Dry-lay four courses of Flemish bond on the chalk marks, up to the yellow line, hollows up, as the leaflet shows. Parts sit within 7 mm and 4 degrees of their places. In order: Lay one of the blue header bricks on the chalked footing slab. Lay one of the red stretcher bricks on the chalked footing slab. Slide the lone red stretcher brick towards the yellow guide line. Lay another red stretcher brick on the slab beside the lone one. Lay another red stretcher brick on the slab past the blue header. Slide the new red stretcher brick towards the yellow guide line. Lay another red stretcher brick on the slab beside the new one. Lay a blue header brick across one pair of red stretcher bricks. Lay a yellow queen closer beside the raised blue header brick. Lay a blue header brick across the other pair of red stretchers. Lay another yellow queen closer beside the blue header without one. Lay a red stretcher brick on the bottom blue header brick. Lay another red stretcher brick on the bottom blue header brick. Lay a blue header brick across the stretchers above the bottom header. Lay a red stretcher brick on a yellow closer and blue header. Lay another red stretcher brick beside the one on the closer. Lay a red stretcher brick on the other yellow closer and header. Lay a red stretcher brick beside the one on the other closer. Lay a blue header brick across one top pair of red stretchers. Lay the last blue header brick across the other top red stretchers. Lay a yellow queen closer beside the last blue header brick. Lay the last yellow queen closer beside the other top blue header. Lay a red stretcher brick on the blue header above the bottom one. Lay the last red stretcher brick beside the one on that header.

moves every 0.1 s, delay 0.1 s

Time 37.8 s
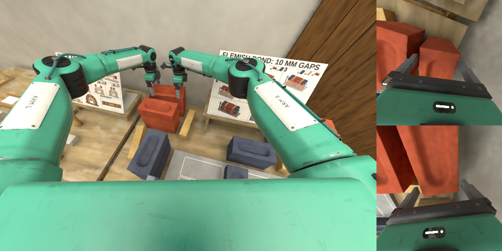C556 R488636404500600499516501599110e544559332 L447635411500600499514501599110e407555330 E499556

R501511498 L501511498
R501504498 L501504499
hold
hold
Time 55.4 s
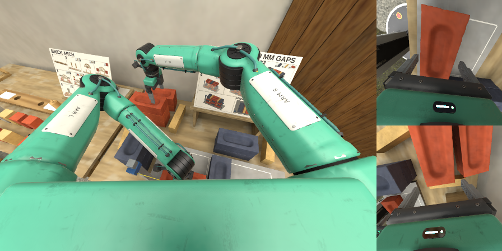C556 R458620383500600500528500596110e534548331 L491652282499600501527499596106e422571333 E499556

R505499502 L492470543500501500500e466462497
R506499502 L483474544e458463493
R506498500e502500501 L476477544
R507497500500501500500 L471479541
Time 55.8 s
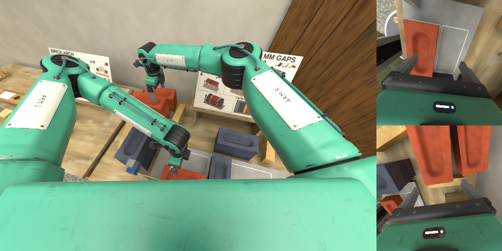C556 R460620383500600499528501596110e536548331 L485639301499600500529500596110e405551331 E499556

R507497501 L468481540
R507500501 L466484539
R506498501 L466484539
R507498500 L465485539
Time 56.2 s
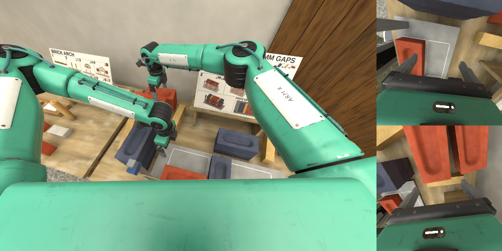C556 R462620384500600499529501596110e538548332 L473633316499600500529500596110e390545325 E499556

R507498500 L464486539
R507498501500501500500 L464488538
R507498501 L463489538501499500500
R507498500 L462491539
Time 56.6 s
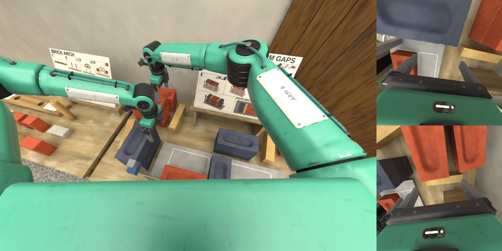C556 R465620385500600499529501596110e540547332 L458628333500600500529500596110e375541315 E499556

R507498500 L462492539e483497484
R506498500 L463492539e487496487
R506498500 L463493539e489499489
R505498499 L463495540500499501500e494501494
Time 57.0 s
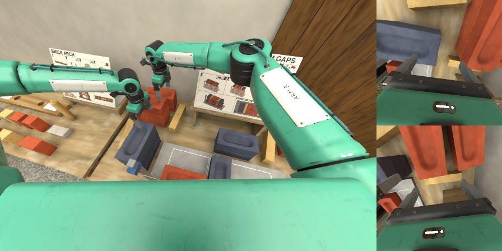C556 R467619385500600499529501596110e542546332 L442624350500600500528500596110e367540307 E499556

L464494541
L466494542
R499499497 L468495543
R495500496 L472495544
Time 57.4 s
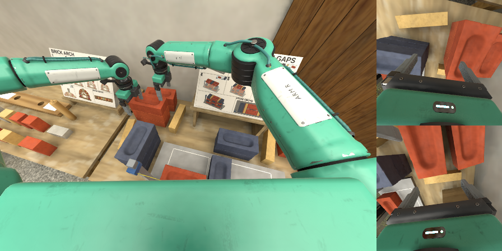C556 R468619385500600499529501596110e543546333 L427622367500600499527501596110e364540305 E499556

R491500494 L476494545e515502515
R487501494500499500500 L485493541501499501500
R486501494 L492493535
R487501494500499500500 L498494525
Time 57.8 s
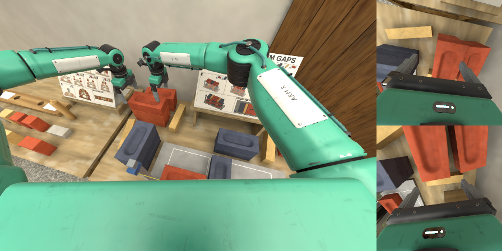C556 R463620384500600499529501596110e540547332 L419620386500600499527501596110e369541309 E499556

R490500495 L500496517
R492500495 L501497511
R495500497 L501497507
hold
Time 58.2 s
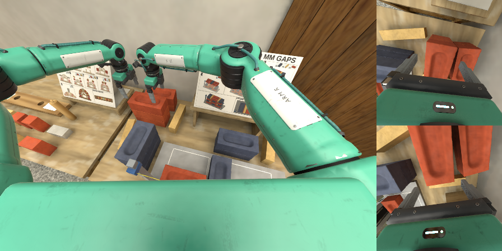C556 R458620382500600499528501596110e534548331 L418619393500600500527500596110e374542314 E499556

hold
R501499498
hold
L501499499
hold
L502499500
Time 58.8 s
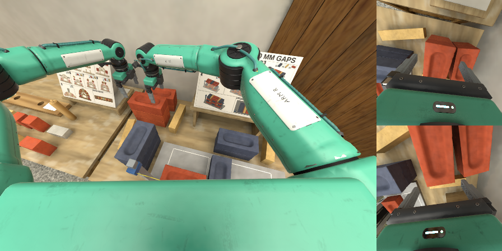C556 R458620382500600499528501596110e534548331 L418619393499600500527500596110e374542314 E499556

hold
hold
hold
R501506499 L501506499
R501515499 L501515499
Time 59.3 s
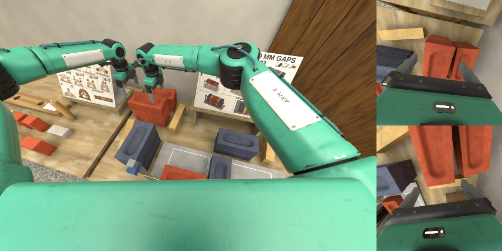C556 R458620382500600499528501596110e534548331 L418619394499600500527500596110e375542314 E499556

R501527499 L501527500500501499500e506513506
R501533499 L501533500e507517507
R501532499 L501532499e507518507
R502525499 L501526498e505515504
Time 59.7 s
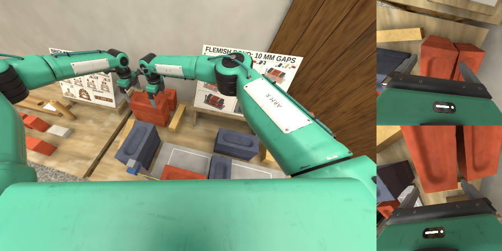C556 R458632382500600499528501596110e533554330 L418631394500600500527500596110e376547316 E499556

R502517498 L501517498e506509505
R502512498 L502511499e506508505
R501505499 L502504499
hold
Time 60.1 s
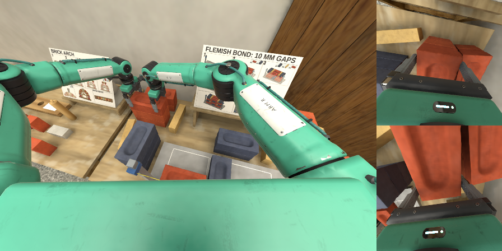C556 R458640382500600499528501596110e532559330 L418638394500600500527500596110e377551317 E499556

hold
R501498498500500500460 L501498499500500500460
R501498498500500500460 L501498499500500500460
R501499499500500500460 L501499499500500500460
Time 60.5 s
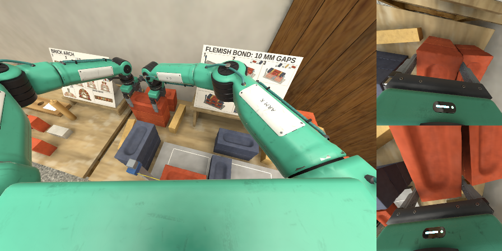C556 R458640382500600499528501596102e531560330 L418639394500600500527500596102e377551317 E499556

R501499499500500500490 L501499500500500500490
R501499498500500500490 L501499500500500500490
R501499498500500500490 L501499500500500500490
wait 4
R501490498 L501490499
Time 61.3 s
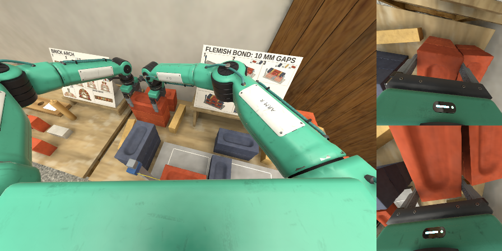C556 R458640383500600499528501596103e531560330 L418639394500600500527500596102e377551317 E499556

R503481496 L503481497
R512469488 L512469489
R522461476 L522461477
R531459467 L531458468e494479494
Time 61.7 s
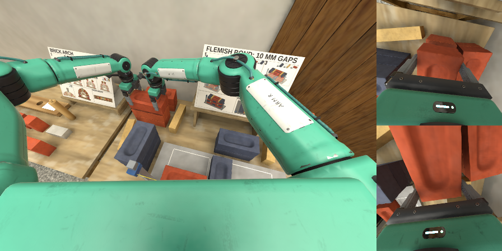C556 R461633378501600499529501596103e537555329 L422632390501600499528501596102e377548314 E499556

R535465463 L534465464e496481495
R536473462500499500500 L536473462e499483497
R536480462e542479500 L535479462
R537481461e541480498 L536481461
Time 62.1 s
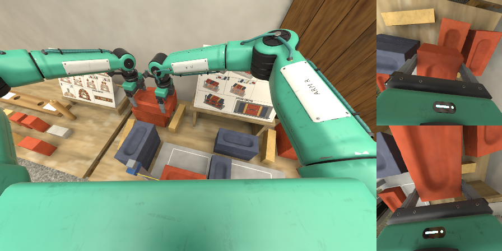C556 R476621362500600500529500596103e561540333 L436620374500600500527500596102e373539312 E499556

R538482459e542480495 L538482460
R539484458e539484494 L538484459
R538487459e538486492 L537486459
R537492459e537488491 L537490459
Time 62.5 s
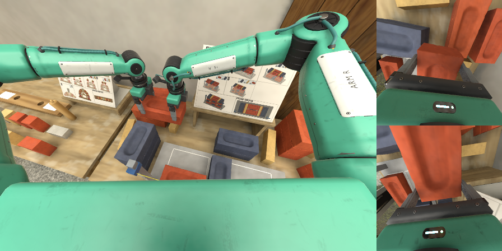C556 R489617348500600500529500596103e574534331 L449616360500600500527500596102e374536312 E499556

R537497458e533494491 L536495458
R536503457e531496491 L535502458
R534511457e526501492 L533510457
R529520459e520508495 L528519459500500500500
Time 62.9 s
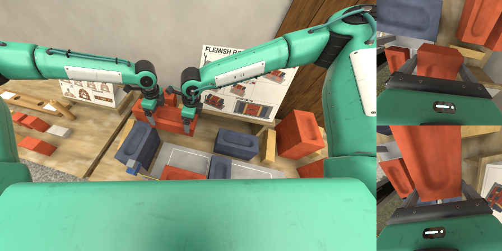C556 R503618331500600500529500596103e589530327 L464617343500600500527500596102e379533316 E499556

R525526460e515514498 L524525460
R522530462e509518500 L521529462
R521532463e507519501 L519531463
R518531467e504520502 L517529467
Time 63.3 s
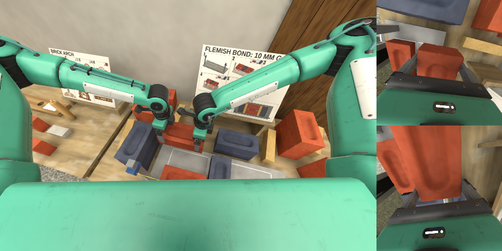C556 R514632313499600500528500596103e596537325 L474632325499600500527500596102e390540323 E499556

R515526471e503519502 L514525471
R511519478e501518502 L510518478e509511506
R508513484e501511501 L507512484e508514504
R505507490e500506500 L504505490e505510503
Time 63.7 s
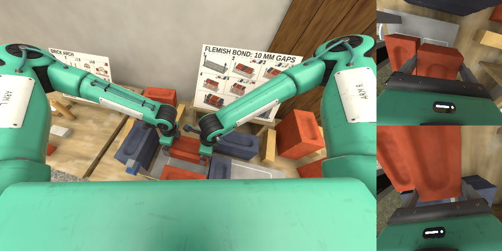C556 R518641304499600500528500596103e597543326 L478641317500600500527500596102e395546327 E499556

R504504493e500503500 L503502493e503505502
R502500495e500501500 L501499496e501501501
Re500499500 Le499499500
hold
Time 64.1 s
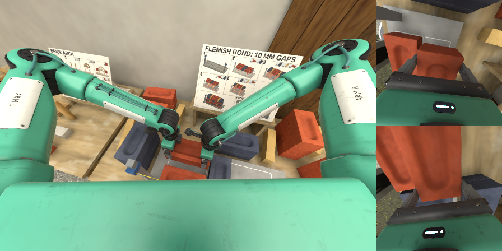C556 R519644302500600500528500596103e597545326 L479643315499600500527500596102e397549328 E499556

hold
R501505499 L499504499
R500515498 L499514499
R500528498e492523503 L499527499
R501535498499499499500 L500534499
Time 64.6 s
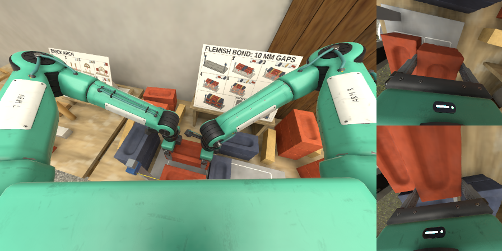C556 R519647302500600500528500596103e597548327 L479647315499600500527500596102e398552328 E499556

R502533495e493523502 L501532495
R502524492e494518501 L502523492
R502515492e499516499 L501514493
R501513495499500499510e502516498 L500512496501501500510
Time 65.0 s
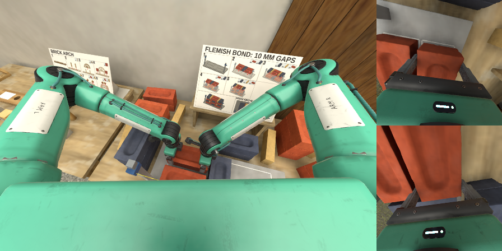C556 R519663300500600499528501596103e594562327 L480663313499600500527500596102e401564328 E499556

R501507498499500499503e502511498 L500505499501501500503
Re501502500
L500500499
hold
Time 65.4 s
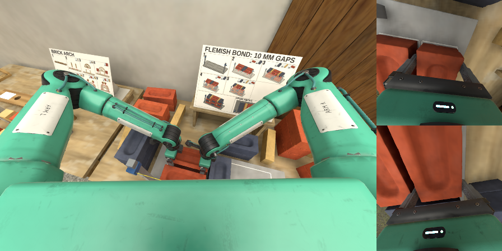C556 R519665300501600498528501596106e595564327 L480665313499600501527500596105e401565329 E499556

hold
hold
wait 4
R499499499 L499499499
hold
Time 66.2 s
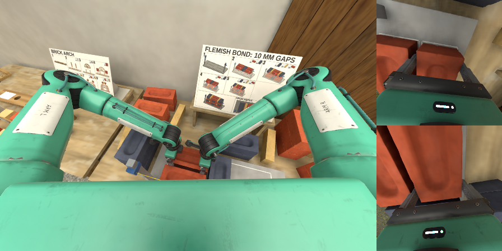C556 R519665300501600498528501596106e595564327 L480665313499600501527500596105e401565329 E499556

hold
hold
R500483499 L500483499
R501467499 L500466500
R505457501501503500500 L506457505501503500500e500469502
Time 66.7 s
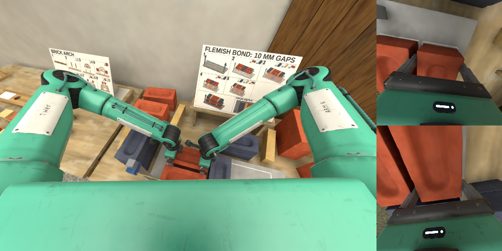C556 R519663300501600498528502596106e595562327 L479663313499600500527500596105e401563329 E499556

R511457502500506500505 L513458511500506501505e508468505
R517460506500510500500e515480494 L523460519500510501500e516470506
R523464508500513500500e533472483 L529463525500513500500e521476506
R525465511500515501500 L534465530500515500500e526477507
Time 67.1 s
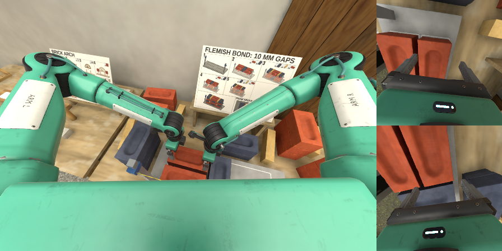C556 R523646301501600499536501593110e603550325 L485645317499600501535500594110e403551331 E499556

R525468511500516500500 L536468529500515500500
R525472509500516499500 L537471528500516500500
R525472510500516499500 L538472529500516500500
R525471510500516500500 L539472528500516500500
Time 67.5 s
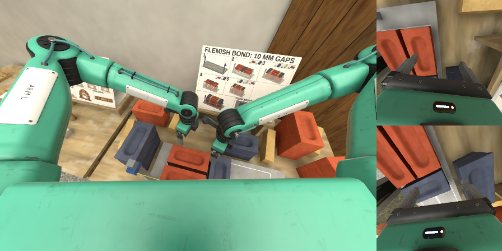C556 R534634306500600499556501583110e617541315 L499633329499600500555500584110e414543333 E499556

R524472509500516500500 L539472526501516499500
R523474507500516500500 L537473522501516499500
R520475505500515499500e522488474 L536474518500515500500e533492502
R517478502501512499500e517489478 L530479512500512500500
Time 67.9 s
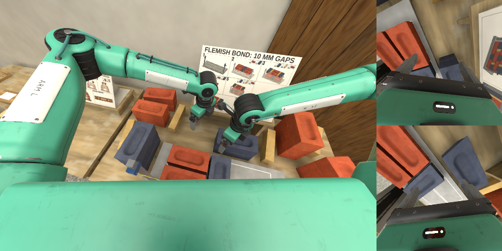C556 R544622309500600499573501568110e630535302 L515621340499600500573500568110e427541334 E499556

R512483499501509499500 L523483508501509499500
R507489498500506500500 L513489504501506499500
R503494499 L507493501
R501496500500501500500 L503496500500501500500
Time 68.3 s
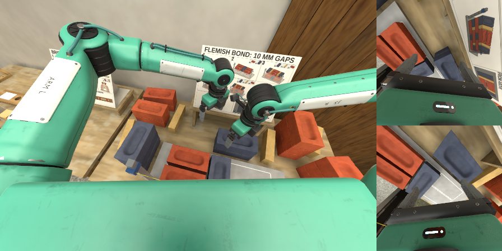C556 R550615310500600499582500557110e636532294 L526614344499600500582500557110e436538334 E499556

hold
hold
hold
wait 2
R498500498 L498499499
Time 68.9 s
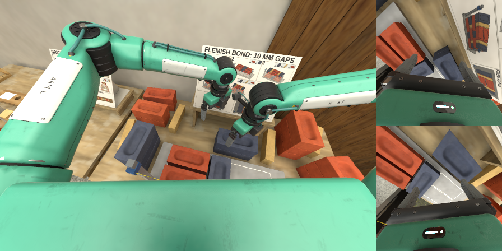C556 R550614310500600499583501556110e637532293 L527613344499600500583501557110e438538334 E499556

hold
L498499499
hold
hold
B500499500
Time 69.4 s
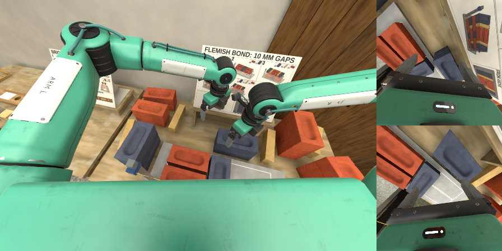C556 R550615310500600499583501556110e637532293 L527613344499600500582501557110e437538334 E499556

B498495498
B494487494
B490476489
B486466485
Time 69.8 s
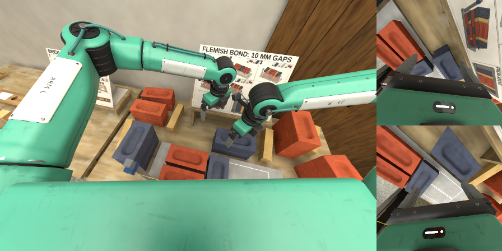C556 R551615309500600499583500556110e637532293 L527613344500600500582500557110e437538334 E499556

B483458481
B480451477
B477445474
B474441473
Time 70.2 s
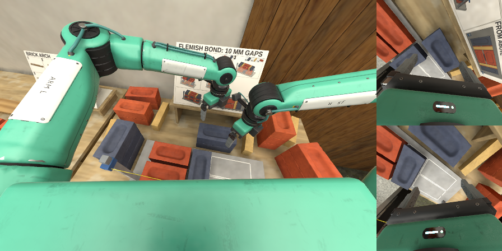C556 R550615309500600499583500556110e634532295 L527613344499600500582500557110e434538334 E499556

B473438471
L499499498 B472436470
B472435470
B473437471
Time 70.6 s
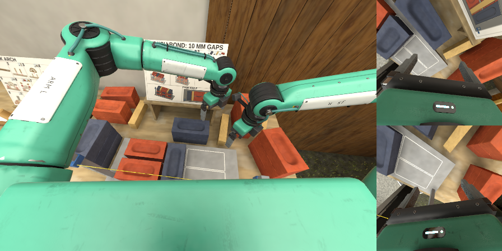C556 R550615310500600499583501556110e633532296 L527613344499600500582501557110e433538335 E499556

B475440472
B477445474
B480452478
B482458481
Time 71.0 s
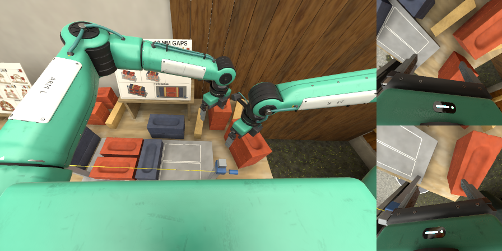C556 R549615310500600499583501556110e632532296 L526613344499600500582501557110e433538335 E499556

B486467485
B491477489
B495487494
hold
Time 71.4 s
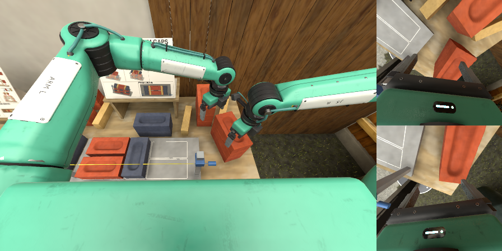C556 R549615310500600499583501556110e635531294 L526613345499600500582501557110e436538335 E499556

hold
hold
hold
hold
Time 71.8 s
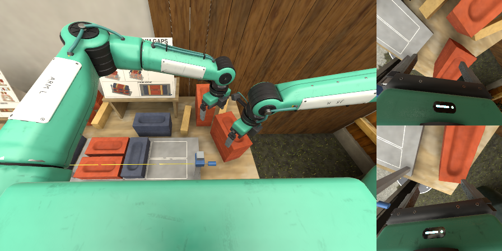C556 R550615310500600499583501556110e637532293 L527613344499600500582500557110e438538334 E499556

R503501500500502500500 L506501502500502500500
R505503503500505500500 L511503507500505500500
R511505506500509500500 L522506512500509500500
R517507508500513500500 L532507516500513500500
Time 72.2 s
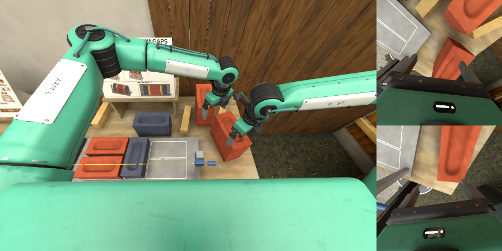C556 R553616311500600499587501550110e639533291 L532615347499600500586501551110e443540334 E499556

R519508507500514500500 L536509516501514500500
R518508507500513500500 L534508515501513500500e539514495
R513506505500511499500 L526506511501510499500e532509495
R508504503500508499500 L518504508501508499500
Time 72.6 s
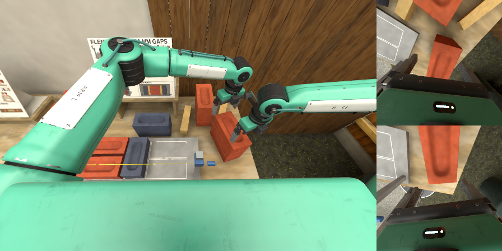C556 R559619314499600499594501535110e642536286 L544618353498600500593502536110e454545333 E499556

R504502502501505499500 L511503505501505499500
R503501501501503500500 L507501503500503500500
hold
L501499499
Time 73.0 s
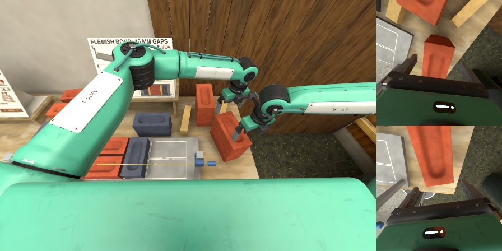C556 R562621315500600499596501528110e644538283 L549620355499600500596501529110e462547331 E499556

hold
hold
R498506499 L498507499
R498515499 L499516499
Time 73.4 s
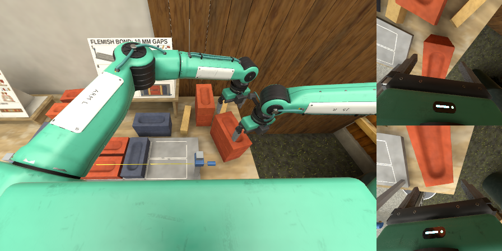C556 R562622315500600500596500528110e644538284 L550620355499600500596501529110e462548331 E499556

R498527498500501500500e495509510 L499527499
R498534498 L499533498501501499500
R498532498e496520509 L498533498
R499526499e499524504 L498526498
